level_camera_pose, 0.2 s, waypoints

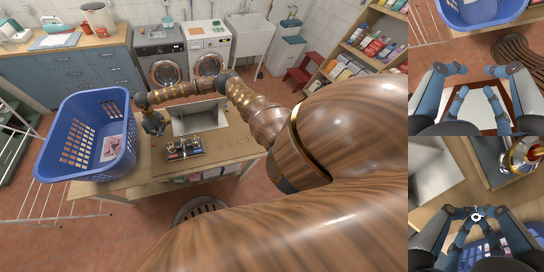R -301 762 500, 0 100 1, -87 0 -50, 19, tips 0 -20 179, 19 0 179, 0 20 179, -19 0 179. L -585 352 16, 0 100 0, 67 0 74, 60, tips 0 40 178, 40 0 178, 0 -40 179, -40 0 178. Base. Head -28 58. Camera 1658, 0 85 52, 100 0 0
R425690375500600501413500450019t500500500i500500500m500500500r500500500 L354588254500600500567500574060t500500500i500500500m500500500r500500500 B500500500 E500500

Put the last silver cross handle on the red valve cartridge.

R427682364500600500422500438004t500502499i494501497m500495498r506500497 Lm500499500
